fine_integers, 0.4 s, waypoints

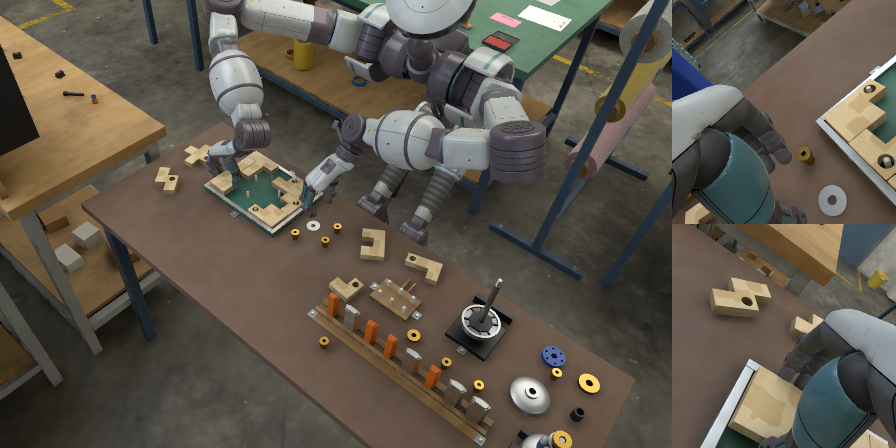R 645 -331 46, 0 0 -100, 0 -100 0, 63, tips 22 16 153, 30 100 154, 6 100 154. L 581 3 115, 0 0 -100, -99 17 0, 49, tips 21 -23 153, 30 -92 155, 5 -92 155. Base. Camera 1453 704 1243, -55 -40 -73, -64 77 6
64456,-33148,4631,-31368,16,19,6341,2169,1602,15302,3030,9954,15437,561,10011,15449,58101,334,11488,20206,-24047,0,4853,2117,-2324,15323,2966,-9206,15507,532,-9229,15455,0,0,0

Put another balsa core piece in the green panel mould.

64535,-33300,4349,-31361,14,20,4940,2169,2050,15302,3030,9653,15437,561,9811,15449,58097,329,11490,20206,-24047,0,4867,2112,-2337,15324,2961,-9188,15503,535,-9236,15451,-6,5,-2
